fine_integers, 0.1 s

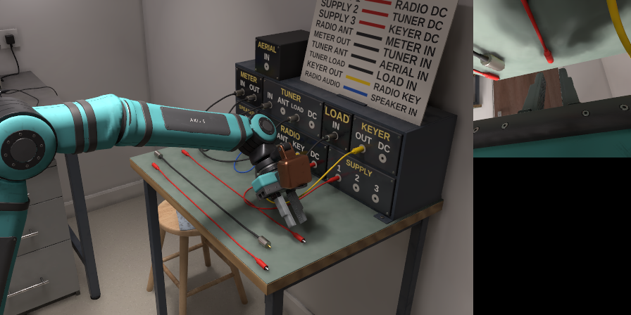R 779 -247 48, -13 -72 -68, 98 -18 0, 22. Camera 15 -841 688, 62 64 -45, 72 -70 -1
77931,-24704,4816,19136,15944,-8288,2227

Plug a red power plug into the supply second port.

77835,-25229,1741,19138,15952,-8276,2227
